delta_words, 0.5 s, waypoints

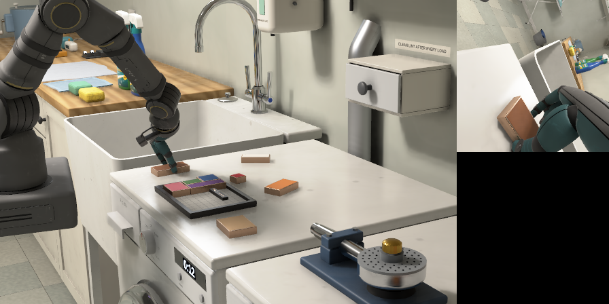R -159 508 1720, 28 95 15, -46 -1 89, 25, tips 12 12 105, 13 62 105, 5 37 62. Base. Camera 1373, -1 27 96, 100 4 0

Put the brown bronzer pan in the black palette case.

R right 6 up 24 near 17 close 16t500512498i501488498m500500494 B500500500
